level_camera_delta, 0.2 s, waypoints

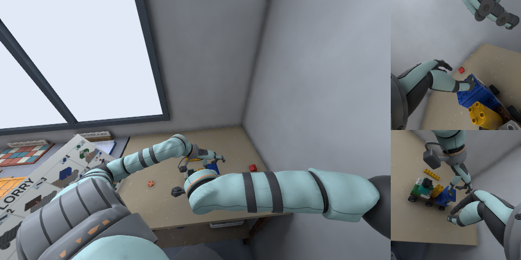R 26 454 230, 0 100 0, 33 0 94, 0, tips 13 31 105, 14 47 106, 5 36 62. L 50 501 360, 27 96 3, -95 27 -13, 30, tips 44 -27 95, 14 -95 96, 4 -44 90. Base. Head 40 35. Camera 624, -3 63 78, 100 5 0

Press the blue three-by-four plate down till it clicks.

R500500500t500499500i500500500m500500500 L500500500500500500498t509444470i507478489m500420501 B500500500
